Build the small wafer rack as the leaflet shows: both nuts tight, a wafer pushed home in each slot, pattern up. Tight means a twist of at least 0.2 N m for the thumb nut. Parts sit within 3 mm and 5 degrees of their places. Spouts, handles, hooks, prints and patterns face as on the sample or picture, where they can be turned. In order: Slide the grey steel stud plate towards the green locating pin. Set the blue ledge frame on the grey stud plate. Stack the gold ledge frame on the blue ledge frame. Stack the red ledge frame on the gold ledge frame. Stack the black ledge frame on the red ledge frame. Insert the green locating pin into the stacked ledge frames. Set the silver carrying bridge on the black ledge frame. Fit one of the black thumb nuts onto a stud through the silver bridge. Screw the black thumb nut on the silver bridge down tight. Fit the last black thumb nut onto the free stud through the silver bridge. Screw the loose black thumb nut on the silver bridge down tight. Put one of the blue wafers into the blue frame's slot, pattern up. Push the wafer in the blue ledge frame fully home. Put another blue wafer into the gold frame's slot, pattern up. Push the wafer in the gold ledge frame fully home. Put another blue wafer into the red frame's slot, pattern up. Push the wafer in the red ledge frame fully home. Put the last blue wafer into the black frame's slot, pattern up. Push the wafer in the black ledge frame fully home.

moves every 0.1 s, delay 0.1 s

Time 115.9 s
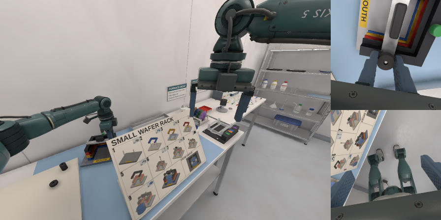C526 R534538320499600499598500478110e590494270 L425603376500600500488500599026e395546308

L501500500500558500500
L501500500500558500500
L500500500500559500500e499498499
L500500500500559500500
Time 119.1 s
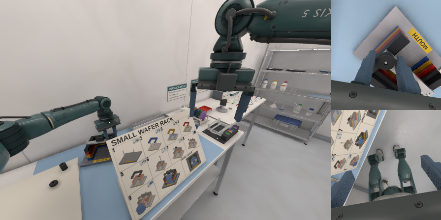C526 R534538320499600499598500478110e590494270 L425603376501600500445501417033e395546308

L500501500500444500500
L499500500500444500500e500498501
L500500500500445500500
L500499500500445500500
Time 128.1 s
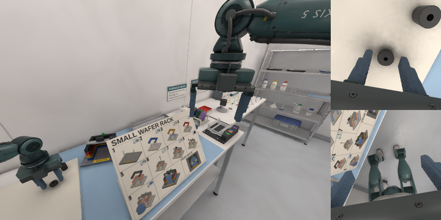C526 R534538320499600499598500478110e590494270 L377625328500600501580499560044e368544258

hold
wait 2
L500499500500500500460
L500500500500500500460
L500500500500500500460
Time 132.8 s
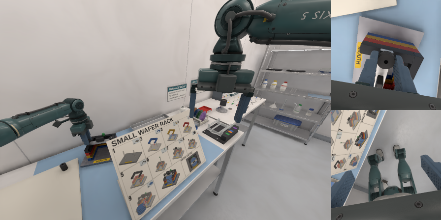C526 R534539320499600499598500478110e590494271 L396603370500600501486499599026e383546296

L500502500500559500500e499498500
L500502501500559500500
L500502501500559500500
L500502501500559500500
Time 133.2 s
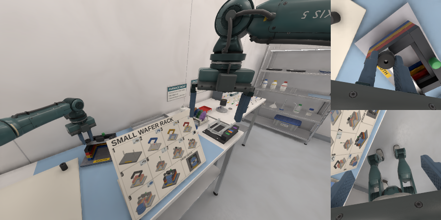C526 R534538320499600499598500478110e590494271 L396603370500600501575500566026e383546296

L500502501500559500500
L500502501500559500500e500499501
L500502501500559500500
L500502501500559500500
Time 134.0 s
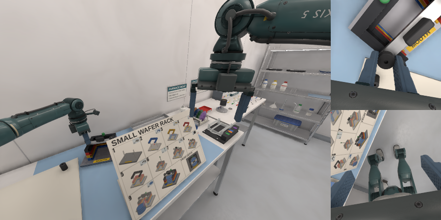C526 R534538320499600499598500478110e590494271 L396603369500600500552500415026e383546295

L501501501500559500500
L502501501500559500500
L502501501500559500500e500498501
L502501500500559500500
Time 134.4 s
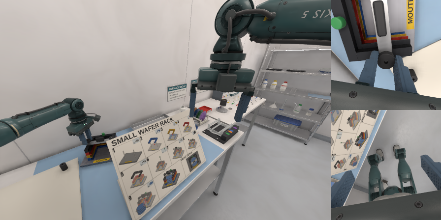C526 R534538320500600499598500478110e590494271 L396603370500600501479501402026e384546296

L501501500500559500500
L501501500500559499500
L501501500500559500500
L501501500500554500500e500498501
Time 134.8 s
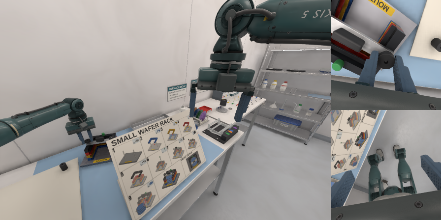C526 R534538320499600499598500478110e590494271 L396603370500600501411501454026e383546295

L501501500500534500500
L501501500499513500500
hold
hold
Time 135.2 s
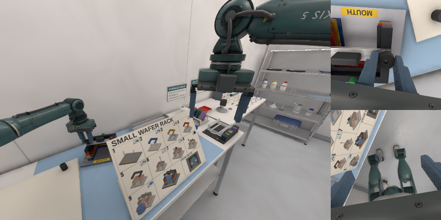C526 R534539320500600499598500478110e590494271 L396603370500600500400500494026e384546296

L501501500500475500510
L501501500500451500507
L500501500500441500500
L499500500500441500500
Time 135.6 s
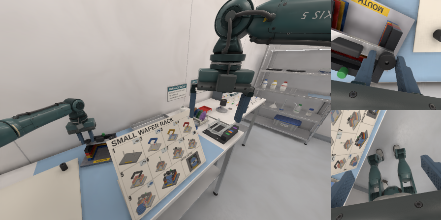C526 R534539320499600499598500478110e590494271 L396603370500600500413500450033e384546296

L499499500500442500500e499498499
L500500499500441500500
L500499500500441500500
L500500500500441500500
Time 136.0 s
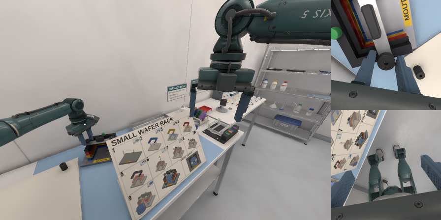C526 R534538320499600499598500478110e590494270 L396603370500600501483501402033e383546295

L500500500500441500500e500498501
L500500500500442500500
L500500500500442500500
L500501500500441500500
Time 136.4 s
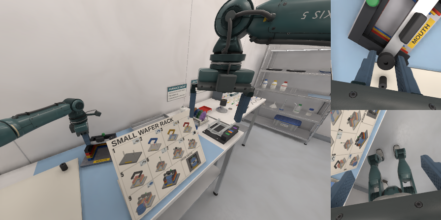C526 R534539320500600499598500478110e590494271 L396603370500600501564500424033e383546295

L500500500500441500500e500499501
L500500500500442500500
L500500500500442500500
L500500500500441500500
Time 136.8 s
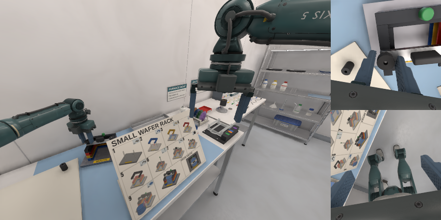C526 R534539320499600499598500478110e590494271 L396604370500600501599500511033e383547295

L500500500500441500500e499497500
L501500500500442500500
L500499500500441500500
L500500500500441500500
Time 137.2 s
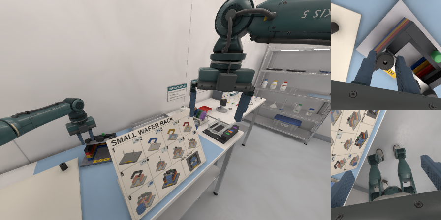C526 R534538320499600499598500478110e590494270 L396603370500600500555500584033e384546296

L500500500500441500500
L500500500500441500500
L500501500500441500500e499498499
L500500500501441500500
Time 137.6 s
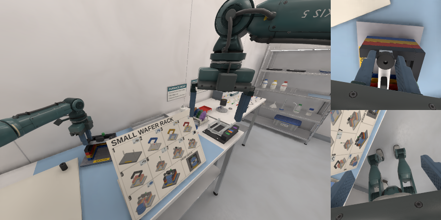C526 R534538320499600499598500478110e590494270 L396603370500600500481500598033e384546296

L500499500500442500500
L500500500500446500500
L500500500500466500500
L500500500500488500500
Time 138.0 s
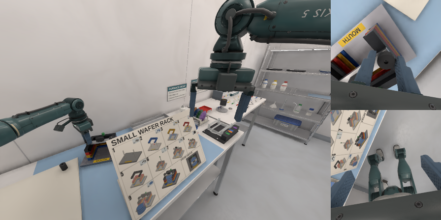C526 R534538320499600499598500478110e590494270 L396603370500600500414500552033e384546295

L500500500500498500500
hold
L500501500500504500467
L500500500500525500500e500498501
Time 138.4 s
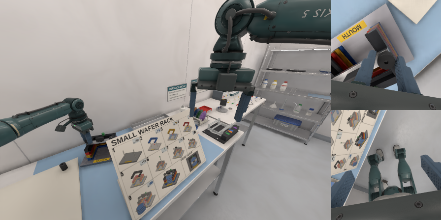C526 R534538320499600499598500478110e590494270 L396603370500600500414500551033e384546296

L500500500500546500500
L500499500500557500500
L500499500500558500500
L500499500500559500500e499496500
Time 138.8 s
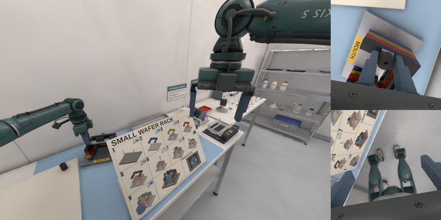C526 R534538320500600499598500478110e590494270 L396603370500600500475500597026e384546295

L500499500500559500500
L500499500500559500500
L500499501500558500500
L500499501500558500500
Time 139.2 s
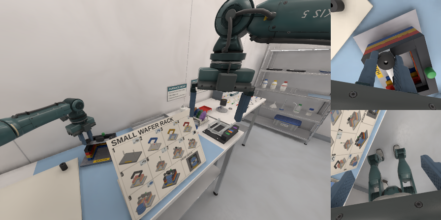C526 R534538320499600499598500478110e590494270 L396603369500600500549500587026e383546295

L500499501500559500500
L500499501500559500500e500498501
L500499501500559500500
L500499501500559500500
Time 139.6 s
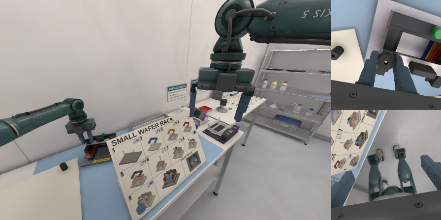C526 R534538320499600499598500478110e590494271 L396603369500600500600500507026e383546295

L500499501500558500500
L501499501500558500500
L501499501500559500500e500497501
L501499501500559500500
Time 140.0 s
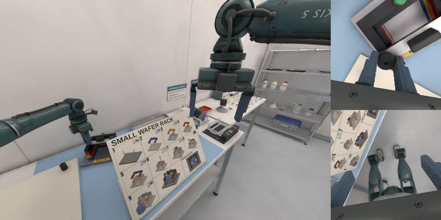C526 R534538320500600499598500478110e590494270 L396603369500600500570500428026e384546295

L501499501500559500500
L501499501500559499500
L501499501500558499500
L501499501500559500500e500498500
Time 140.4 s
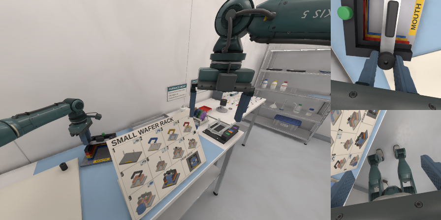C526 R534538320500600499598500478110e590494271 L396603370500600500489500401026e384546295

L501499500500559500500
L501499500500559500500
L501499500500559500500
L501499500500559500500
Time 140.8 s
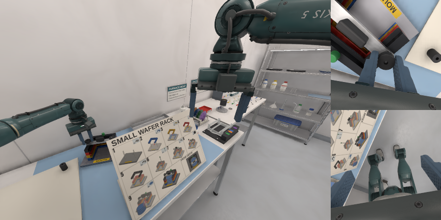C526 R534538320500600499598500478110e590494270 L396603370500600500417500445026e384546295

L501499500500555500500e500498501
L501499500500534500500
L501499500500512500500
hold
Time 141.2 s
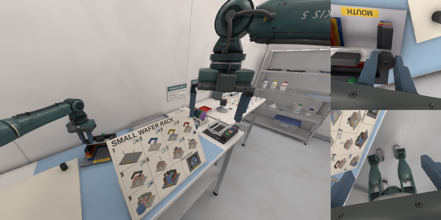C526 R534539320500600499598500478110e590494270 L396604370500600501400500494026e384546295

hold
L501499500500476500510
L501499500500451500507
L501499500500442500500
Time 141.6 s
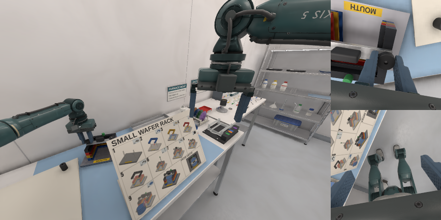C526 R534539320499600499598500478110e590494271 L396603370500600501408500460033e384546296

L499500499500441500500e499498500
L499500500500442500500
L499500500500442500500
L500500500500441500500
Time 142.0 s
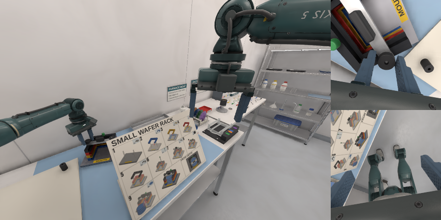C526 R534539320499600499598500478110e590494271 L396603370500600501461501408033e384546295

L500500500500441500500
L500500500500441500500e500498501
L500500499500442500500
L500500500500442500500
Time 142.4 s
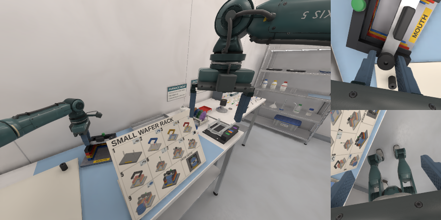C526 R534539320499600499598500478110e590494271 L396603370500600501556501417033e383546295

L499501500500442500500
L500500500500441500500e500498501
L500500500500441499500
L500499500500441499500
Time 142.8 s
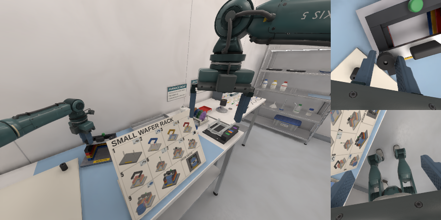C526 R534539320500600499598500478110e590494271 L396604370500600501598500479033e384547295

L500500500500441500500
L500500500500442500500
Re500501500 L500500500500442500500e500497500
L500500500500441500500
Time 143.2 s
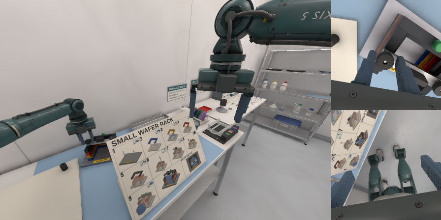C526 R534539320499600499598500478110e590494271 L396603370500600501572500570033e383546295

L500499500500441500500
L500500500500442500500
L500501500500442500500
L500501500500441500500e500499501
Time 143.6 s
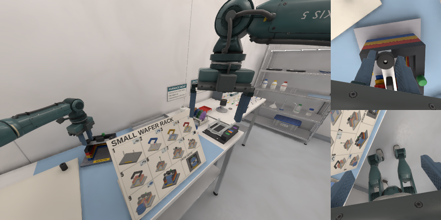C526 R534539320499600499598500478110e590494271 L396603370500600501504499600033e383546295

L500500500500442500500
L500499500500442500500
L500500500500446500500
L500500500500465500500
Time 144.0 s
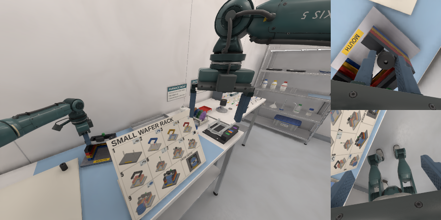C526 R534539320499600499598500478110e590494271 L396603370500600500420500560033e384547296

hold
hold
hold
L500500500500524500467e499497499
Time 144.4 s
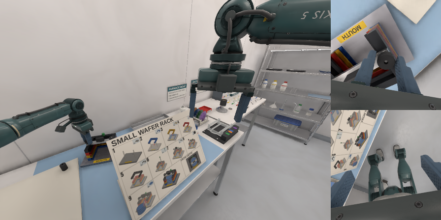C526 R534539320499600499598500478110e590494271 L396603370500600500414500551033e384547296

L500500500500549500500
L500499500500558500500
L500500500500558500500
L500500500500558500500
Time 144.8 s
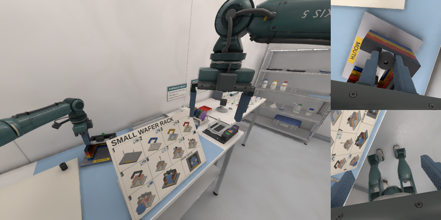C526 R534538320499600499598500478110e590494270 L396603369500600500475500597024e384546295

L500500500500559500500e500498501
L500500501500559500500
L500499501500558500500
L500499501500559500500
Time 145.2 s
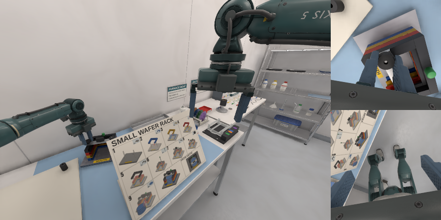C526 R534539320500600499598500478110e590494271 L396604370500600501558500581024e383547296

L500499501500559500500e500498501
L500499501500559500500
L500499501500559500500
L500499501500558500500
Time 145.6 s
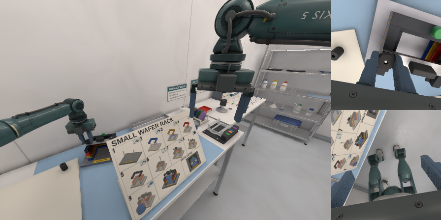C526 R534539320499600499598500478110e590494271 L396603369500600501600500506024e383546295

L501499501500558500500
L501499501500559500500e500497502
L501499501500559500500
L501499501500559500500
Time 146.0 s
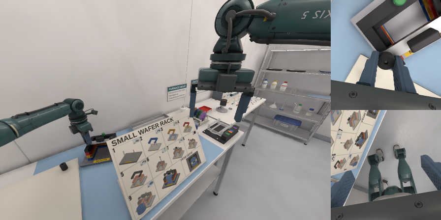C526 R534538320499600499598500478110e590494271 L396603370500600501569501428024e383546295

L501499501500558500500
L501499501500558500500
L501499501500559500500e500497501
L501499501500559500500
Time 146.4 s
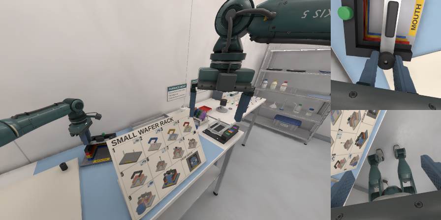C526 R534538320499600499598500478110e590494271 L396603370500600501501501400024e383546295

L501499500500559500500
L501499500500559500500
L501499500500559500500
L501499500500559500500
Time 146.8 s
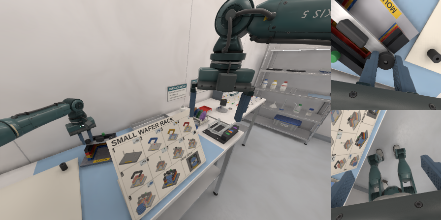C526 R534538320500600499598500478110e590494270 L396603369500600501417501445024e384546295

L501499500500555500500e500498501
L501499500500534500500
hold
L501499500500502500500
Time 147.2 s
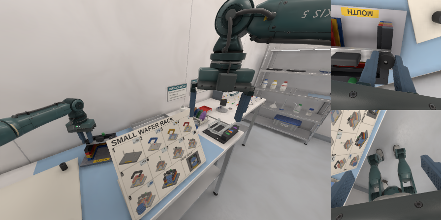C526 R534538320500600499598500478110e590494270 L396603370500600500400500494024e384546295

hold
hold
L501500500500500500510
L501501500500496500508
L500502500500476500500
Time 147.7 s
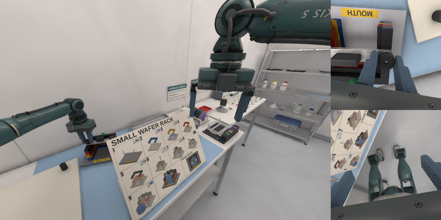C526 R534538320500600499598500478110e590494271 L396603370501600500400501494031e384546296

L499501500500454500500
L499500500500443500500
L499500500500441501500e500499501
L499501500500441501500
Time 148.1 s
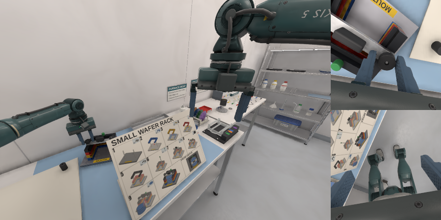C526 R534538320500600499598500478110e590494271 L396604370500600501426501433032e384546295

L500500500500442500500
L500500499500442499500
L500500500500441500500e500498501
L500500500500441500500
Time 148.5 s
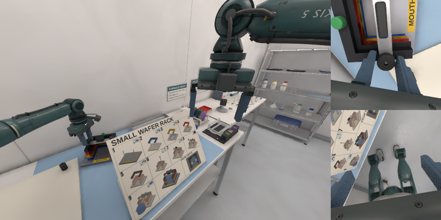C526 R534538320499600499598500478110e590494271 L396604369500600501504501400032e383547295

L500500500500442500500
L500500500500442500500
L500500500500441500500e500498501
L500500500500441500500
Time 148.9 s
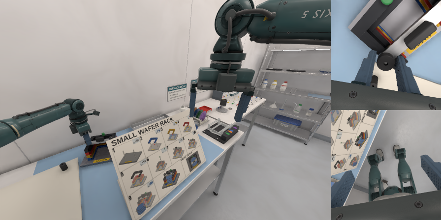C526 R534538320500600499598500478110e590494271 L396604370500600501586501448032e384546295

L500500500500441499500
L500500500500442499500
L500500500500442500500
L500500500500441500500e500498501
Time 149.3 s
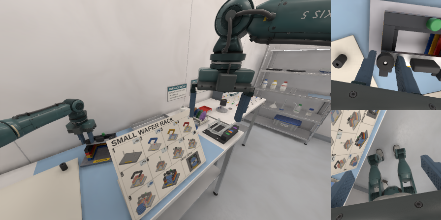C526 R534538320500600499598500478110e590494271 L396604370500600501595500533032e383547295

L500500500500441500500
L500500500500441500500
L500500500500441500500
L500500500500441500500e500498501
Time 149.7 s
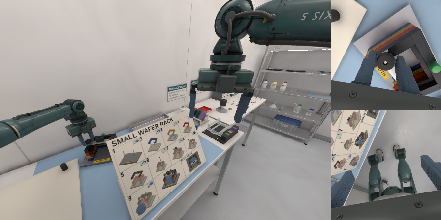C526 R534539320500600499598500478110e590494271 L396604370500600501535499594032e384547295

L500500500500442500500
L500500500500442500500
L500500500500442500500
L500500500500441500500
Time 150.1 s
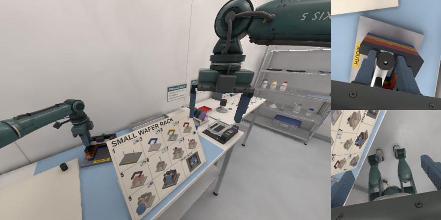C526 R534539320499600499598500478110e590494271 L396604370500600500451500587032e384547296

L500500500500446500500e499498499
L500500500500466500500
L500499500500487500500
hold
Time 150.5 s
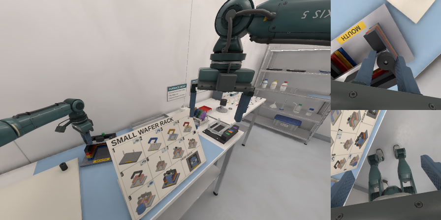C526 R534538320499600499598500478110e590494271 L396604370500600500414500550032e384546296

hold
L500501500500525500468
L500500500500549500500
L500500500500558500500
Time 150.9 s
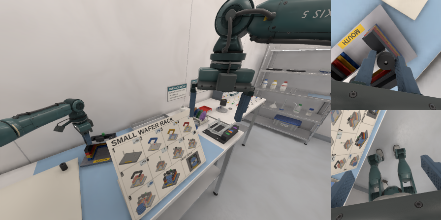C526 R534538320499600499598500478110e590494271 L396604370500600500436500577032e384546296

L500500500500559500500e499498499
L500500500500559500500
L500500500500558500500
L500500501500559500500
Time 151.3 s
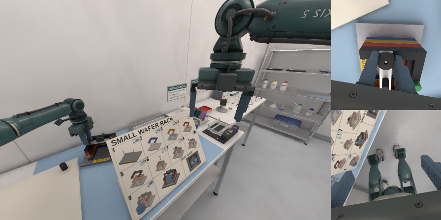C526 R534538320499600499598500478110e590494271 L396603370500600500508500600025e384546296

L500500501500559500500
L500500501500558500500e500498501
L500500501500559500500
L500500501500559499500
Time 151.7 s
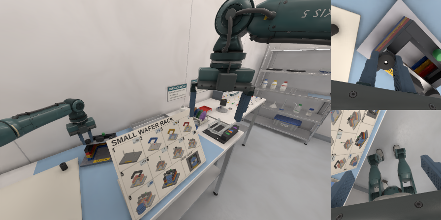C526 R534538320499600499598500478110e590494271 L396604369500600501581500558024e383546296

L500500501500559500500
L500500501500559500500e500498501
L500500501500559500500
L501500502500559500500
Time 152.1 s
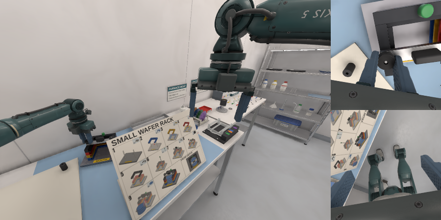C526 R534538320500600499598500478110e590494271 L396604369500600500597500475024e383546295

L501500501500559500500
L501500501500558500500
L501500501500558500500e500498501
L501500501500559500500
